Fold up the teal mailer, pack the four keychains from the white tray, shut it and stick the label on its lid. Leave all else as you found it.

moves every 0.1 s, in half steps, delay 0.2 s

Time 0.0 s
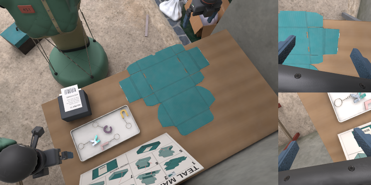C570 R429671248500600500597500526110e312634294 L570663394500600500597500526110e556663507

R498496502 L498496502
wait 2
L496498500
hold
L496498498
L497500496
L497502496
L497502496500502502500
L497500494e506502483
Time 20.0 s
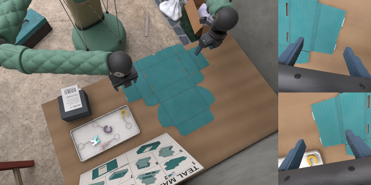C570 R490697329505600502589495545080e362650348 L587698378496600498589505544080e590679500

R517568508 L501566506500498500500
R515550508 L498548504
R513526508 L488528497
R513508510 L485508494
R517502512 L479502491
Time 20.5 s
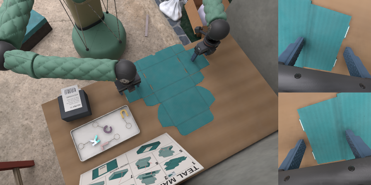C570 R493710330505600502589495546081e365657348 L586711378496600498589505546080e591680504

R513494510 L485494494
R507486507 L490484497
R507474507 L490472499
R509464509 L486464498
R515460512e526488499 L483462494e490498481
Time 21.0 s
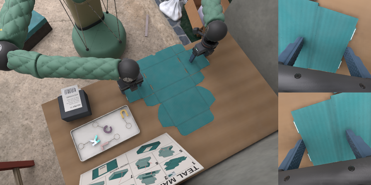C570 R495709331504600502589496546082e368656348 L584709377497600498589504546082e591680502

R520460515 L479462491e491486475
R526462517 L473464489
R524470517 L473468487
R496492501 L502492502
R464514483 L534516520
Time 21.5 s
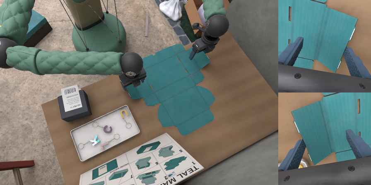C570 R499699334503600502589496546081e372651348 L580699375497600498589503546081e590675499

R458536479 L541538523
R473544489 L526544515
R490542499500500500500e502524500 L507540507
R503528504e518514498 L494530499
R517512512e528510499 L483512494
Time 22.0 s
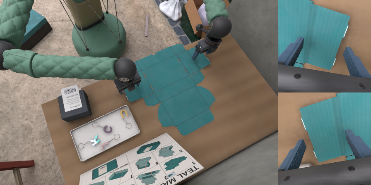C570 R492709330505600502589495546080e364656348 L587709379496600498589505546080e592680504

R521500513 L479500491
R515490510 L483490494
R507478505 L490478497
R509464509 L488464497
R513456512 L485456494
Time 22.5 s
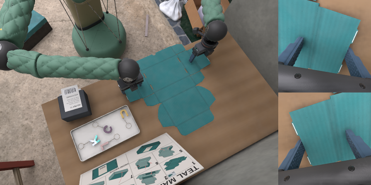C570 R496709332504600502589495546081e368656348 L584709377496600498589504546081e591680502

R520454515 L477454491e491482475
R526458515 L473458489
R532470518 L467470486
R536482521 L462482481
R539492523e550500502 L458492479
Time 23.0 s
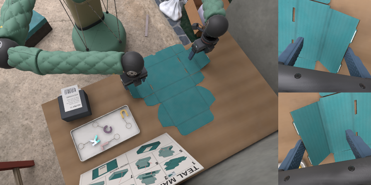C570 R501699334504600502589495546081e373652348 L579699375496600498589504546080e590675498

R541498525e552504502 L456498478
R541504525e548506504 L456506480
R539510523 L458510483
R536518521 L462518483
R534520518 L466520484
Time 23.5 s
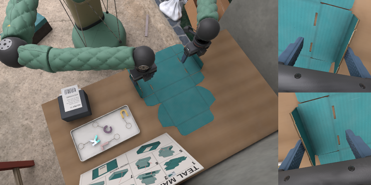C570 R513701340504600502589495546080e383651349 L567701368496600498589504546080e586677492

R526530517 L471530488e484518480
R520534515 L477534491e486520484
R513532510 L484532496e489518489
R505530507 L492530499
R502516502 L498516500
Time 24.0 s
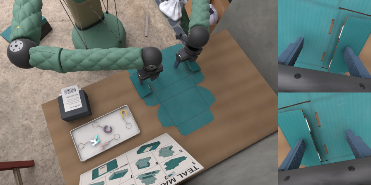C570 R518708343504600502589495546080e389654349 L561708366496600498589504546080e584680489

R500508502
hold
R500508502
R500504502502500498480 L498504500500500504480
R500482502 L498482502
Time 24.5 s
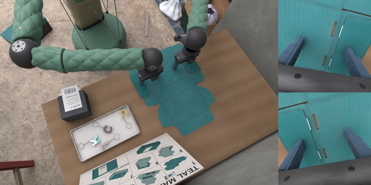C570 R518709343503600501589496546080e390655349 L561709366497600498589503546080e584680488

R500454502 L500454500
R500418500 L500420500e500454486
R499404492 L507404495e500426482
R505432458 L532428472e486442466
R514472421 L557472445e468470446
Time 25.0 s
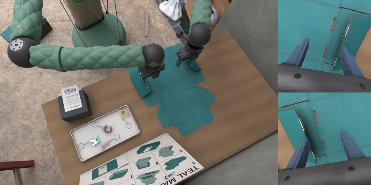C570 R519693341504600502589495546060e390649350 L563694364496600498589505545060e585671487

R518504401 L571506432e460482435
R512516401 L575516435
R491538422 L571538462
R472560448e500538498 L559560493
R475568473e494538499 L537568507
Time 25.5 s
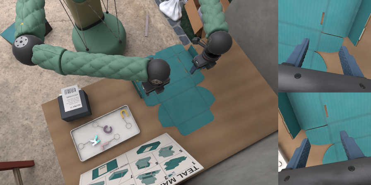C570 R521697320504600503589495546060e396650351 L579697350495600498589506546060e578665476

R487558490 L516562504
R500542502 L500542500
R507524505 L494524499
R513506510 L486506496
R515498512 L483498494
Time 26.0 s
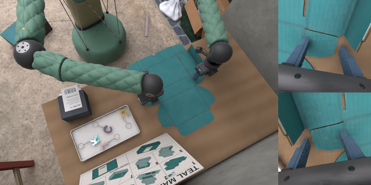C570 R518711316504600503589495546061e394656350 L584711350495600498589505546060e578671477

R511492507 L487492494
R507482505500500498500 L490482497
R509470507 L488470497
R511462509 L484462496
R515460512 L481462494498500502500
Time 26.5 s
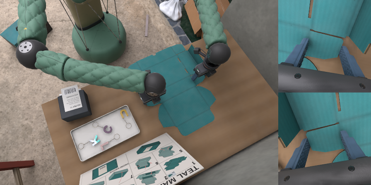C570 R520707317504600502589496546062e395655350 L582707349496600498589504546062e577670476

R520462515e537490507 L477464491
R526466517 L473468489
R528470520 L469470488
R518486514 L479486493
hold
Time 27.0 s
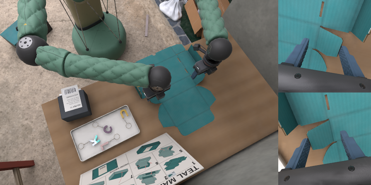C570 R525698319504600502589496546061e400650351 L577698347497600498589504546061e575665473

hold
R458506481502500498460 L539506523500500504460
R416512459502500498460 L581512544500500504460
R417522457500500496460e435526488 L581522546498500502460
R444530477500500498460e467524494 L551530530498500500460
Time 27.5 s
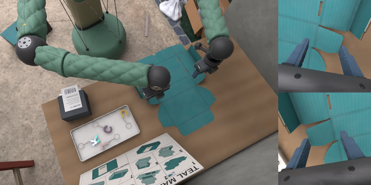C570 R515701314504600502589495546043e393652350 L588701352496600498589505546039e578666477

R471542490500500500467e494528497 L526542517500500500472
R488546497e510532501 L511548507
R508532503e526526503 L494532499
R519506510e536510504 L481506494
R518484514500500496500 L479486493498500504500
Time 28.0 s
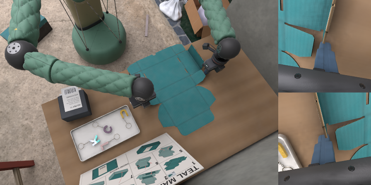C570 R511711312505600502589495546000e386656349 L592710354495600498589505546000e580671481

R515472512503500492500 L483474494495500507500
R517464512503500492500 L481464494e485490476
R524462515503500494500 L473462489497500506500e482486470
R532464518505500493500 L466462484495500507500
R539472523505500491500 L460470481495500511500
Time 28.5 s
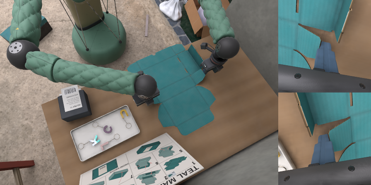C570 R515704315509599504588490546000e388654349 L587704351491600495588510546000e579669479

R547480526505500489500 L454480478494500513500
R549490528508500487500 L450492478492500513500
R547506528508500487500 L450506478493500511500
R547516528506500487500 L452516478492500513500
R539524523506500487500e529534508 L458526481492500513500
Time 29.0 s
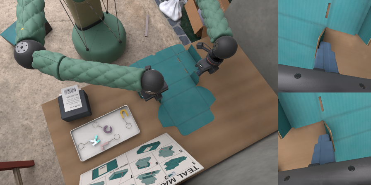C570 R527701321520597510587478545000e395657350 L575701345481598490587522545000e576672475

R530530518506500487500e526534505 L467530486494500513500
R521530513505500489500 L477530491495500511500
R513524510505500491500 L486522496495500507500
R505480505 L494480499498500504500
R501436504 L496438501e489472478
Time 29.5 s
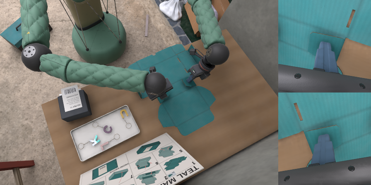C570 R535709324530594516584466543000e396664351 L568708341471594485584533543000e575680475

R500410504 L498410502e489454474
R498410504 L500410504e489454476
R500442502 L500442502
R500480502 L500480502
hold
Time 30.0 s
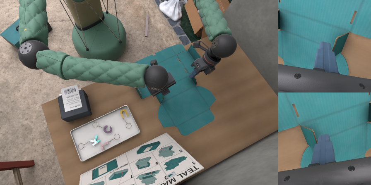C570 R535691325531594516583466543000e397656351 L567691341470594484584534543000e575670473

hold
hold
hold
R500494504 L501494504
R501494504 L501496506
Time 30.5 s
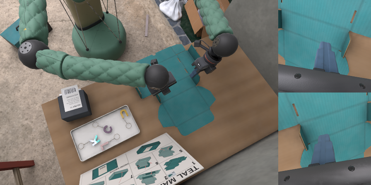C570 R535691325530594516583466543000e397656351 L567691341470594485584534543000e575670473

hold
R500496504
hold
hold
R490498515496482501540 L476500517517502496540
R480500528490464503540e508502501 L452504530535506490540
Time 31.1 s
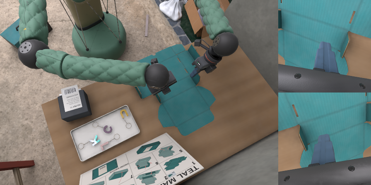C570 R535690325530594516583466543000e397656351 L567691342470594485584534543000e575670473

R471500541485446504540e504498500 L440510533544506487540e455470440
R466498550483436506540e506500501 L444516529546506488540e453454444
R469500559481430506540e508502501 L453532524546506490540e445454437
R472502561481430506540e510500501 L462538517541506491523e439462436
R476500566483430508538e514500502 L478526511525504493500e454480450
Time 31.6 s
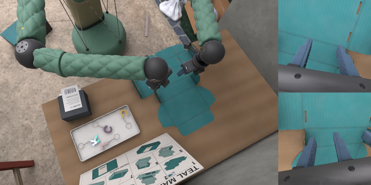C570 R529691335520597515558476578052e394654350 L555695348479596518588511547067e567661463

R477500570483430508500e512498501 L493504505508502497500e473494472
R481502576481432506500e514500502
R482508578481430506500e514502502 Le482510480
R486514583483430506500e518500504
R490524583483434508500e524508505 Le482512486
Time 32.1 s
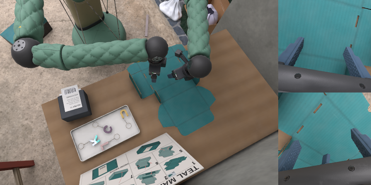C570 R523692353507600507498494600100e393651350 L552700350483593533589500546080e563656459

R493522572487452504500e520512502
R493518556494472503500e516510502 Le484498482
R492518531498488502500
hold
hold
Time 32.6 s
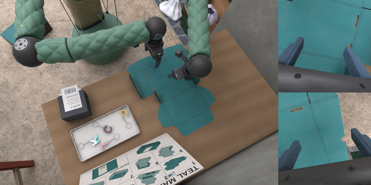C570 R520699371502600497455504589100e395652350 L551700350483593533589500545080e563657459

hold
hold
hold
R502498502 L500498502
R502500500 L500500502
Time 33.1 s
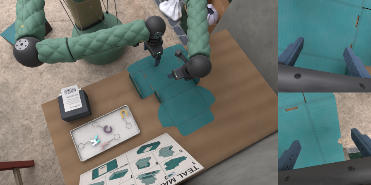C570 R520699371502600497454504589100e395652350 L551700350483593533589500545080e563657459

L500500502
hold
hold
R502530500 L498530500500498500500e482508484
R502560496500498500500 L498560498
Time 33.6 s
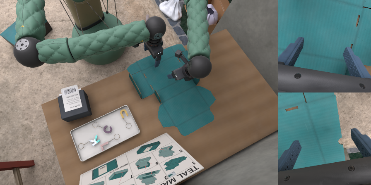C570 R520700370502600497454503589100e395652350 L551700350483593533589500545080e563657459

R503556494 L500562500
R502534496e508524503 L500546504e488496486
R502510496e510512499 L499524506
R503504492e512512503
R507500489e514512502 L497524508
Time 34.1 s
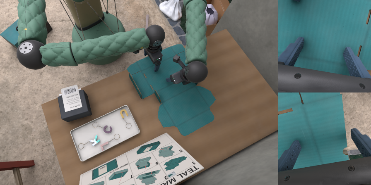C570 R521711369502600497454504588100e395657350 L551710349483593533589500546079e563656458

R510498487 L497524510e493518493
R507500493e512508501 L494524513
R505496493e510510503 L494524515e498518498
R505490493
R505478493
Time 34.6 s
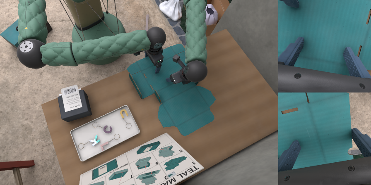C570 R522710367501600498453503588102e396658350 L551709349483593532589500546079e563656458

R505472493
R507464489
R508464485 L495524511
R508466483 L495524509
R506480487
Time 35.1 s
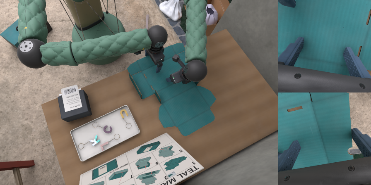C570 R523704365501600498453502588102e397655351 L551710349484593532589500546079e563655459

L497524510
hold
hold
R483494526494500497460
R465494554492500497460e474500495
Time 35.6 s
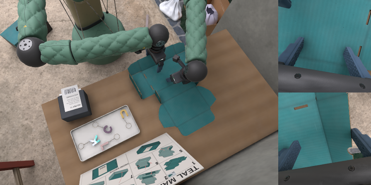C570 R523702364501600498454502589102e398654351 L551710349483593532589500546079e563655458

R465500558493498495460e478502495
R479512542493500495463e488506499
R489530527491500495500
R494538513489500495500
R502526500
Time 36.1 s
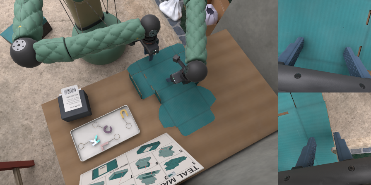C570 R516706375505599491454510588036e392655350 L551710349483593532589500546079e563656458

R505516493
R508504487
R508498485
R507490491
R505482493498500500500
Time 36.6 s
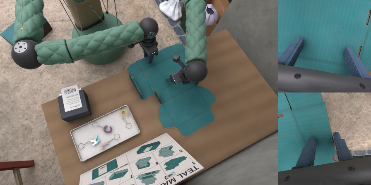C570 R517710373507599488454513588037e392656350 L551710349483593532589500546079e563656458

R507474491
R507468489
R510464485
R512464481494500497500
R515468476
